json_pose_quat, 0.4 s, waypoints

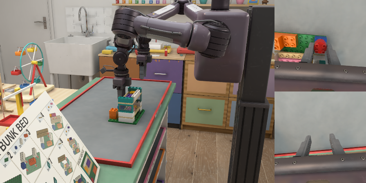R 421 -239 117, 0 0 -100, -2 -100 0, 44. L 469 7 57, 0 0 -100, -2 -100 0, 30. Base. Camera 84 1235 530, 23 -92 -32, -97 -24 0
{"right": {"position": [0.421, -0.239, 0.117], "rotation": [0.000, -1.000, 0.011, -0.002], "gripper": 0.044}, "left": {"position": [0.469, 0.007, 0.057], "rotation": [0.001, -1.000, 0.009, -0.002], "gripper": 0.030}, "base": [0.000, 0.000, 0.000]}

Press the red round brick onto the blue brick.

{"right": {"position": [0.422, -0.239, 0.117], "rotation": [0.000, -1.000, 0.011, -0.001]}, "left": {"position": [0.470, 0.008, 0.051], "rotation": [0.001, -1.000, 0.009, 0.000], "gripper": 0.020}}
